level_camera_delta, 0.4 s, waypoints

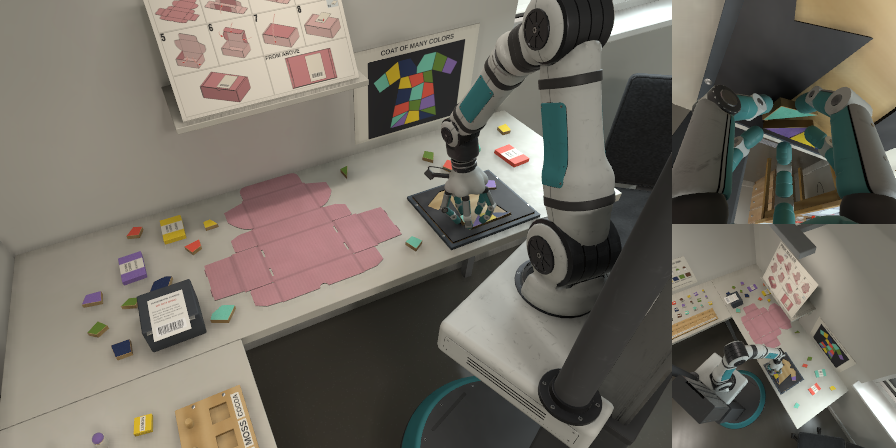R 301 849 918, 19 97 -13, 98 -18 8, 48, tips 0 -32 146, 31 -10 146, 19 25 146, -19 26 147, -30 -10 147. Base. Camera 1688, -4 68 73, 100 6 0

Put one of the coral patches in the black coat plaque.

R517500489500500500501t500500500i499501500m500500500r500499500l500500500 B500500500
